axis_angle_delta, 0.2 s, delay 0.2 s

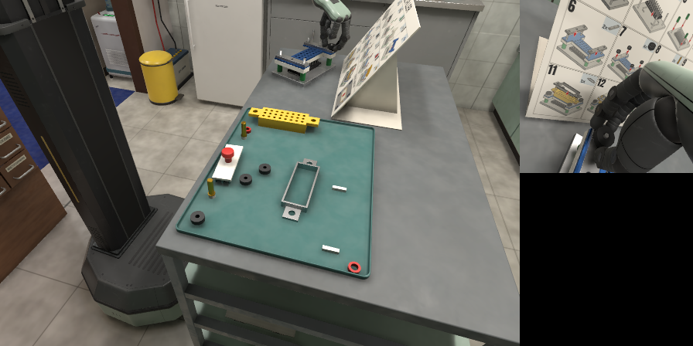R 568 513 970, 0 0 -100, 91 -42 0, 21, tips 12 34 147, 34 70 150, 11 79 152, -13 51 67. Camera 703 -604 1370, -24 70 -68, 94 34 1

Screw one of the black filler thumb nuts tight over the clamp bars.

position: 0.0 -0.2 0.0; rotation: -0.61 0.60 -0.52 0.2; gripper: 4.0; thumb: 1.0 -1.0 0.2; index: -0.4 1.4 0.0; middle: -0.2 0.4 -0.2; ring: 0.0 -0.2 1.1
